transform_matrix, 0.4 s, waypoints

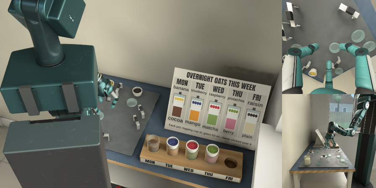R 485 -64 913, 0 -1 -100, 16 99 -1, 64, tips 0 -40 152, 34 20 152, -35 20 152. Base. Camera -588 -162 2012, 71 -5 -70, -9 -100 -2
matrix: -0.986 0.164 -0.001 0.485 0.164 0.986 -0.009 -0.064 0.000 -0.009 -1.000 0.913; gripper: 0.064; thumb: 0.000 -0.040 0.152; index: 0.034 0.020 0.152; middle: -0.035 0.020 0.152
base: 0.000 0.000 0.000

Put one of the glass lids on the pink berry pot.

matrix: -0.986 0.169 0.002 0.505 0.169 0.986 -0.002 -0.029 -0.002 -0.001 -1.000 0.907; index: 0.035 0.020 0.152
